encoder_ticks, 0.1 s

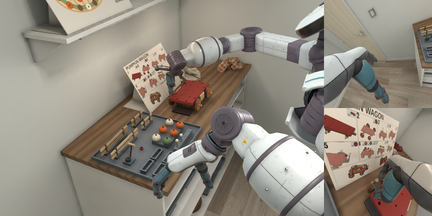R joints 110 37 -91 93 52 -99 114, 825 -198 112, 2 5 -100, 52 -85 -3, 9, tips 24 37 133, 26 79 135, 9 54 91. L joints 127 118 -82 144 69 -85 58, 379 538 269, 1 0 -100, -83 -56 -1, 119, tips 21 14 152, 30 -130 154, 6 -130 154. Torso joints 461. Base. Camera 120 1052 897, 44 -72 -53, -87 -49 -6
3297,2467,1018,3110,2645,918,3347,9,24,37,133,26,79,135,9,54,91,3489,3394,1111,3684,2837,1079,2707,119,21,14,152,30,-130,154,6,-130,154,461,0,0,2048

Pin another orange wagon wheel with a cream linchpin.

3313,2469,1007,3164,2648,923,3331,9,25,38,133,26,79,135,9,54,92,3491,3394,1116,3684,2841,1077,2706,119,21,14,152,30,-130,154,6,-130,154,459,0,0,2048
